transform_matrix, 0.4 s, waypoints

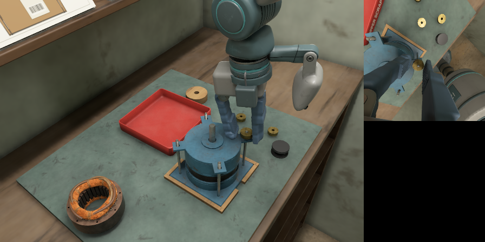R 423 -263 121, -13 0 -99, -99 7 13, 31. Camera 412 180 545, 25 -71 -66, -96 -28 -6
matrix: -0.070 -0.988 -0.134 0.423 -0.998 0.070 0.003 -0.263 0.007 0.134 -0.991 0.121; gripper: 0.031

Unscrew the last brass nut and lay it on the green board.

matrix: -0.839 -0.540 -0.072 0.430 -0.545 0.830 0.118 -0.253 -0.004 0.139 -0.990 0.121
